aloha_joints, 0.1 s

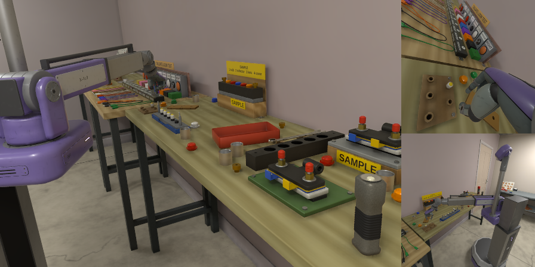R joints -75 91 285 0 -55 -1, 267 851 83, 0 -1 -100, 26 97 -1, 9, tips 15 28 122, 15 68 123, 6 36 87, -8 31 78, -18 32 70. Torso joints 668. Base. Camera 541 -893 387, -3 96 -29, 100 1 -8
[-1.303, 1.597, 0.285, 0.001, -0.955, -0.009, 0.10, 0.015, 0.028, 0.122, 0.015, 0.068, 0.123, 0.006, 0.036, 0.087, -0.008, 0.031, 0.078, -0.018, 0.032, 0.070, 0.668, 0.000, 0.000, 0.000]

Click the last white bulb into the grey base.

[-1.318, 1.590, 0.309, 0.104, -0.949, -0.173, 0.10, 0.015, 0.028, 0.122, 0.015, 0.068, 0.123, 0.006, 0.036, 0.087, -0.008, 0.031, 0.077, -0.018, 0.032, 0.070, 0.668, 0.000, 0.000, 0.000]
